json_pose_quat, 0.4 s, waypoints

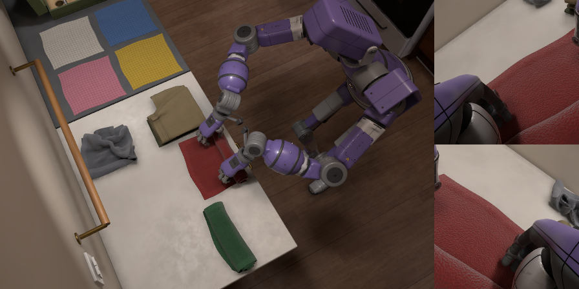R 618 -90 841, -12 4 -99, 99 0 -12, 43, tips 15 18 124, 21 76 125, 4 75 125, -13 76 121. L 618 68 841, -12 -3 -99, -99 0 12, 43, tips 15 -18 124, 21 -76 125, 4 -76 125, -12 -76 122. Base. Camera 961 620 2415, -20 -39 -90, -89 46 0
{"right": {"position": [0.618, -0.090, 0.841], "rotation": [0.056, -0.706, -0.706, 0.029], "gripper": 0.043, "thumb": [0.015, 0.018, 0.124], "index": [0.021, 0.076, 0.125], "middle": [0.004, 0.075, 0.125], "ring": [-0.013, 0.076, 0.121]}, "left": {"position": [0.618, 0.068, 0.841], "rotation": [0.055, 0.707, -0.704, -0.032], "gripper": 0.043, "thumb": [0.015, -0.018, 0.124], "index": [0.021, -0.076, 0.125], "middle": [0.004, -0.076, 0.125], "ring": [-0.012, -0.076, 0.122]}, "base": [0.000, 0.000, 0.000]}

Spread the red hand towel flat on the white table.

{"right": {"position": [0.636, -0.090, 0.846], "rotation": [-0.038, -0.703, -0.707, -0.063], "thumb": [0.015, 0.019, 0.124], "middle": [0.004, 0.076, 0.125]}, "left": {"position": [0.635, 0.069, 0.846], "rotation": [-0.038, 0.705, -0.705, 0.062], "index": [0.021, -0.075, 0.125], "ring": [-0.013, -0.077, 0.122]}}
